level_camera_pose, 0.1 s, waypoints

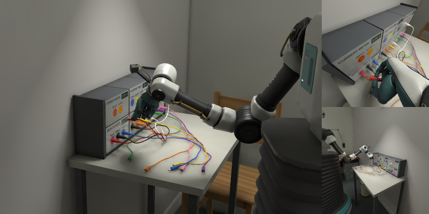R -91 486 1362, -49 85 -19, -1 21 98, 1, tips 18 35 106, 19 56 108, 7 45 63, -10 43 56, -22 42 51. Base. Camera 621, 1 30 95, 100 -2 0
R477622590451585481499521598001t500500500i500500500m500500500r500500500l500500500 B500500500

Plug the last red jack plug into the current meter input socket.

R474618595450586491527526593000t500506497i501494497m500500501l500500501
